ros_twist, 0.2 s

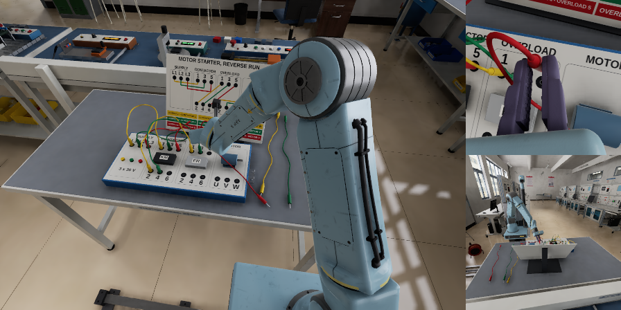R 557 343 942, 71 28 -64, 36 -93 0, 10. Base. Head 8 50. Camera 17 196 1479, 64 9 -77, 14 -99 0

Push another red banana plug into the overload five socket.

twist: {linear: {x: -0.060, y: 0.020, z: -0.148}, angular: {x: 0.03, y: -0.07, z: -0.07}}
gripper: {position: 0.000}
cmd_vel: {linear: {x: 0.000, y: 0.000}, angular: {z: 0.00}}
head: {pan: 0.00, tilt: 0.00}
